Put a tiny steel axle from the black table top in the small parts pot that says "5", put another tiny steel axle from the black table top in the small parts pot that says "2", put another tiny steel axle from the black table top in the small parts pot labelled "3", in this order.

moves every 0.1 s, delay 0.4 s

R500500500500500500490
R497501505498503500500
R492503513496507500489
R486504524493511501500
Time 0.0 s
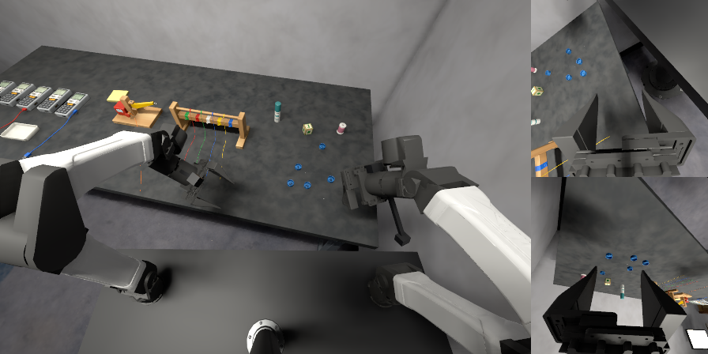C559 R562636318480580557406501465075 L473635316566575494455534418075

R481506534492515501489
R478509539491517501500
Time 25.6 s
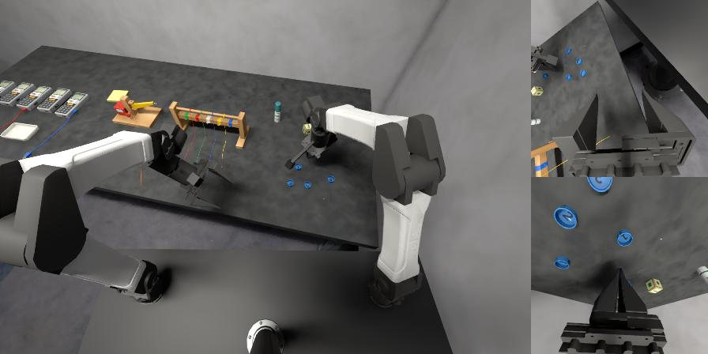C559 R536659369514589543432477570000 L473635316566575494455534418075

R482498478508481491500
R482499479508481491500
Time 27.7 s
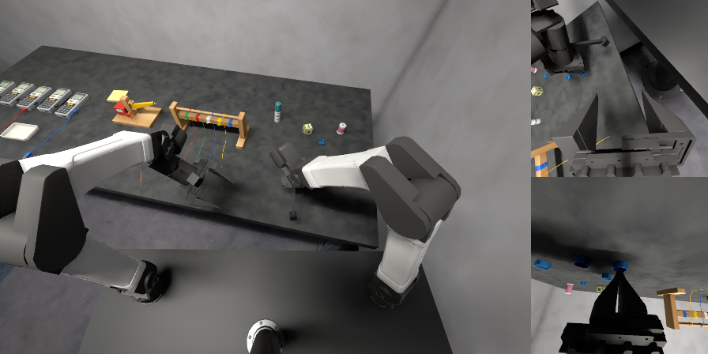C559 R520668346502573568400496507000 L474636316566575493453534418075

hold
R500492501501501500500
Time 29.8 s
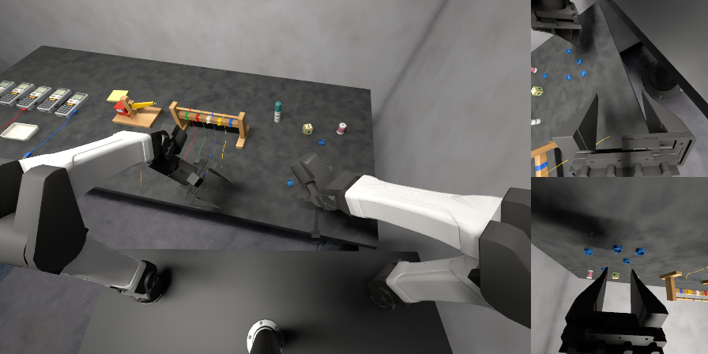C559 R530648328501570572400495506040 L473635316566575494455534418075

hold
hold
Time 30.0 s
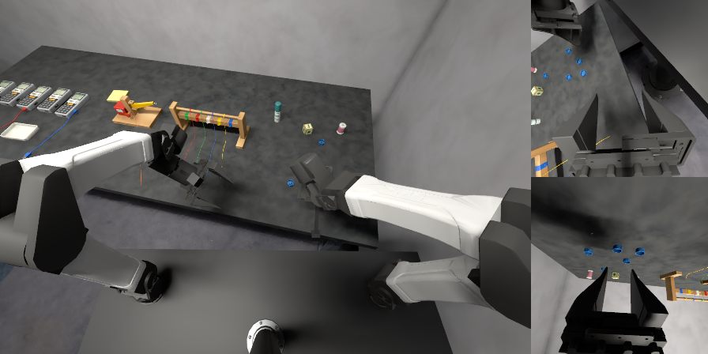C559 R530648328501570572400495506040 L473635316566575494455534418075

hold
hold
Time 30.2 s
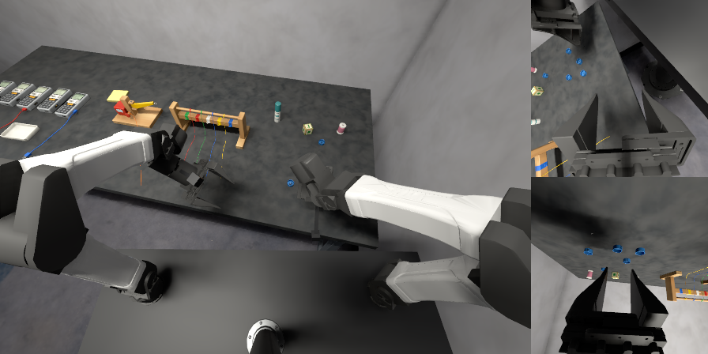C559 R530648328501570572400495506040 L473635316566575494455534418075

hold
hold
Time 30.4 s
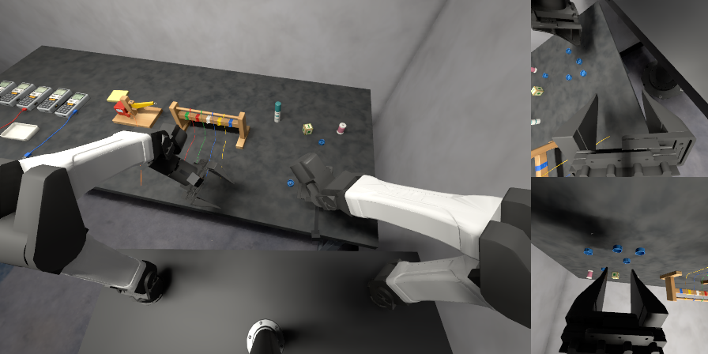C559 R530648328501570572400495506040 L473635316566575494455534418075

done
